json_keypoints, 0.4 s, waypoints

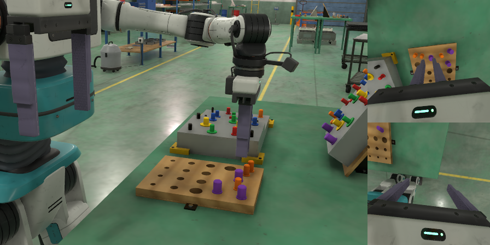R 289 -309 244, 0 0 -100, 0 -100 0, 128. L 514 51 94, 0 1 -100, 3 -100 -1, 24. Base. Camera 618 -824 413, -25 92 -29, 96 27 3
{"right": {"points": [288.7, -308.7, 364.5, 288.8, -234.9, 244.3, 288.8, -382.9, 244.6]}, "left": {"points": [514.9, 50.4, 213.7, 515.0, 28.8, 93.5, 513.8, 73.3, 93.8]}, "base": [0.0, 0.0, 0.000]}

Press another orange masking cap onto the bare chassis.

{"right": {"points": [288.8, -308.8, 364.4, 288.8, -234.7, 244.4, 288.8, -382.7, 244.4]}, "left": {"points": [515.6, 0.2, 189.3, 515.7, -22.3, 69.3, 515.6, 22.2, 69.2]}, "base": [0.0, 0.1, 0.000]}
